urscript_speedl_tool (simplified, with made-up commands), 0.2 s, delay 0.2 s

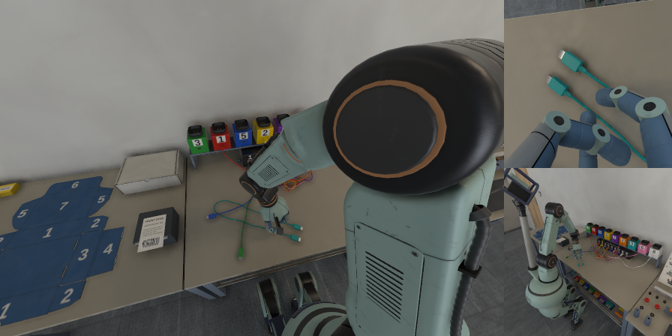R 110 592 248, 38 91 -13, -86 41 30, 26, tips 0 28 102, 15 9 147, -15 9 147. Base. Camera 644, 0 75 66, 100 0 0

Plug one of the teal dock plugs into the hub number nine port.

speedl(in_tool([0.000, 0.000, 0.000, 0.00, 0.00, 0.00]), a=5)
rq_move(209)
set_thumb([0.000, 0.000, 0.000])
set_index([0.000, 0.000, 0.000])
set_middle([0.000, 0.000, 0.000])
set_base([0.023, -0.058, 0.01])
